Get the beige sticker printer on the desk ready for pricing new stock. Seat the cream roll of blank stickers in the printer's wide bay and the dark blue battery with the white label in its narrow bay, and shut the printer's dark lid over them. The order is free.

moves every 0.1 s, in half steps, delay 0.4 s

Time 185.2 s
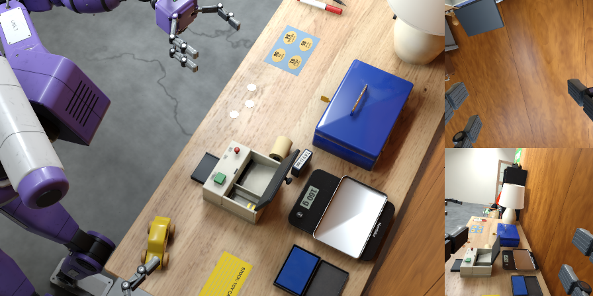C560 R487762337564507577577504436128e379803268 L500796488572507431570499572128e372802528

hold
L501502498
L503506490504504500500
L506516478511510504500e519494511
L511528465519514506500e534490517
L515538453527518506500e545486521
Re502500501 L517548445533522507500e560480525
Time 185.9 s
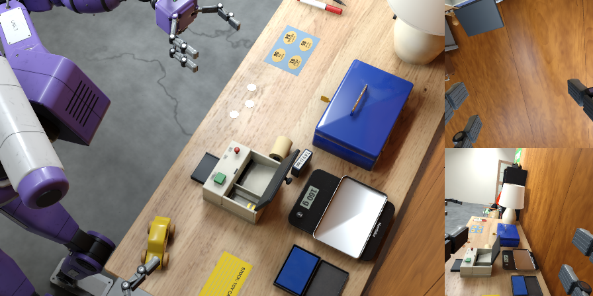C560 R487762337564507577576504436128e379803268 L500796488571507430570499571128e373802528

L517558443539526508500e571472529
L517566443545530510500e583470529
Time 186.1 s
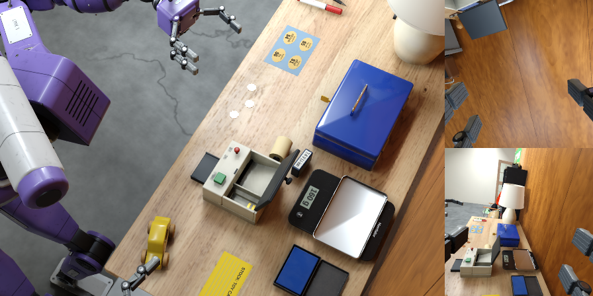C560 R487762337564507577576504436128e379803268 L500798485568512428573496568128e376801530

L519570446551530508500e595466524
L521574455555530504500e598460519
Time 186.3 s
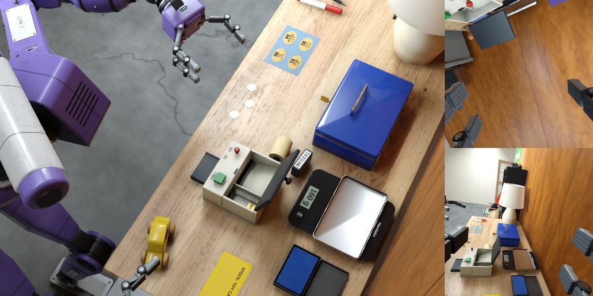C560 R487762337564507577576504436128e379803268 L502803479562522424578490561128e383800533

L524572463559528501500e601460512
L529566473562526501500e608460504
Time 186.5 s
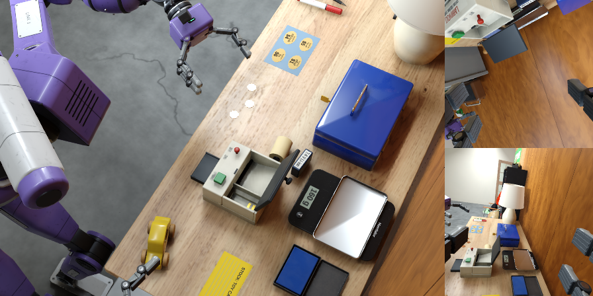C560 R487763337564507577576504436128e379803268 L504810473552536423585484550128e392797535

L536556481562524496500e611456494
L542544487560522492500e605456489
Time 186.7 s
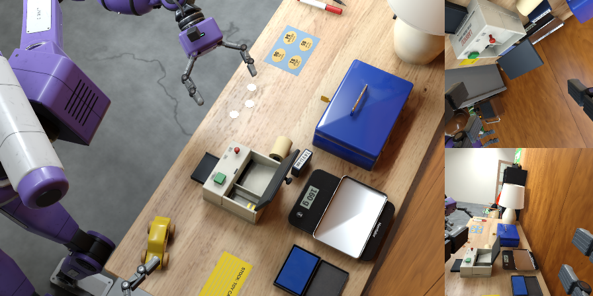C560 R487762337564507577576504436128e379803268 L507818467542552426591477536128e403793538

L547530490557520489500e599458483
L551518492553518484500e592460476
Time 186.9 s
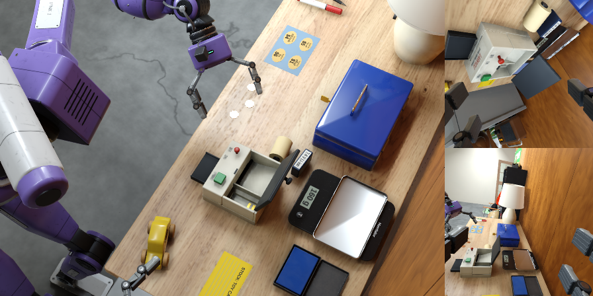C560 R487763337564507577576504436128e379803268 L509826463535568436594471519128e415789538

L552508490548516481500e582468473
L550500489540512482500
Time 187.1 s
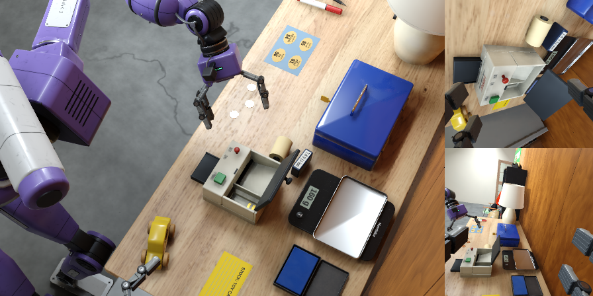C560 R487762337564507576576504436128e379803268 L514832461531581450594466503128e427784537

L544492488533510482500
L536492489526508483500
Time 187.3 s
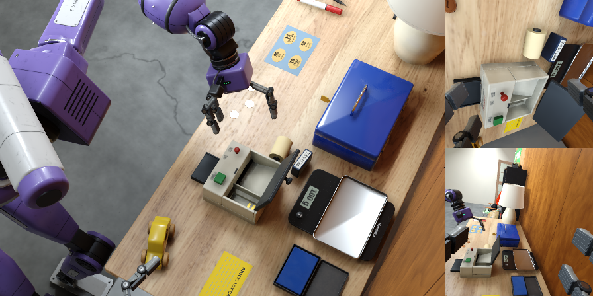C560 R487762337564507577576504436128e379803268 L519835460532589466592463488128e437780534

L528490491520506486500
L517492494511504493500
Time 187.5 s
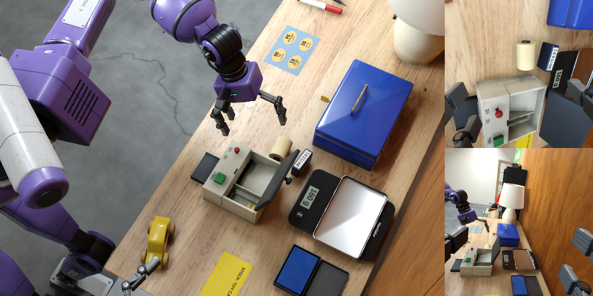C560 R487762337564507577576504436128e379803268 L525836459537591480588459475128e446776531

L507496495505502496500
hold
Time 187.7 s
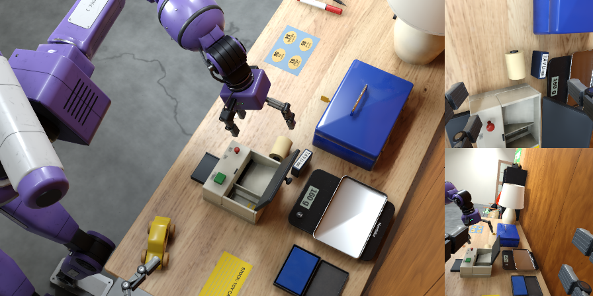C560 R487762337564507577576504436128e379803268 L530835458542590489584457467128e451773528

hold
hold
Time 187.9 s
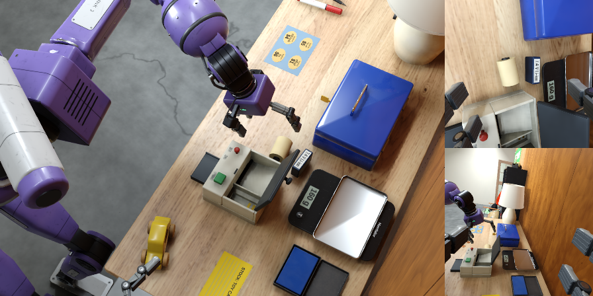C560 R487763336564507577576504436128e379803268 L533834457546589494581456462128e453772527

L505516503498500503460
L510532503495502509460
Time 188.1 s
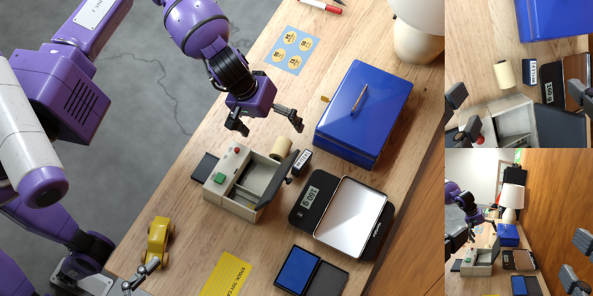C560 R487762337564507577576504436128e379803268 L533834456547588495580455461128e454772527

L510538503492504509460
L508538502493504508500
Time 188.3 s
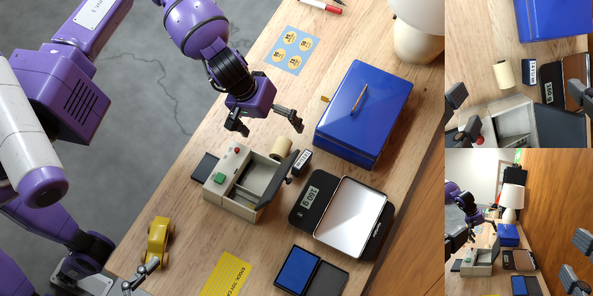C560 R487762337564507577576504436128e379803268 L533834456547588495580455461128e454772527

L508536502493504508500
L508538502494504510460
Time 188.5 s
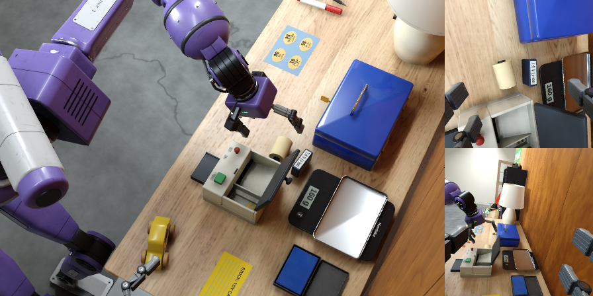C560 R487762337564507577577504436128e379803268 L534836457545589494581456462128e455772526

L508538502495502509460
L506538501494502506461
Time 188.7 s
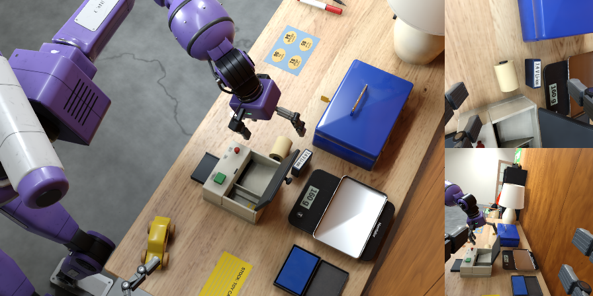C560 R487762337564507577576504436128e379803268 L535841457542590491582458462128e455772526

L502538501
L500538500499500502500
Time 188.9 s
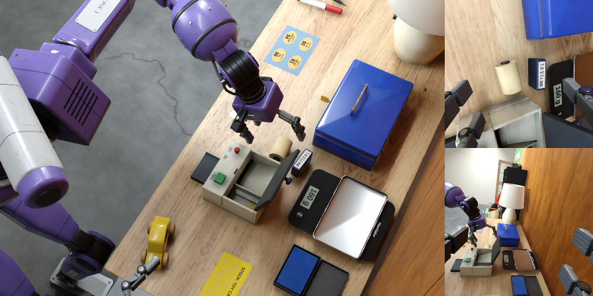C560 R487762337564507577576504436128e379803268 L536845457538592488583460461103e457772525

L500536500
L502528501
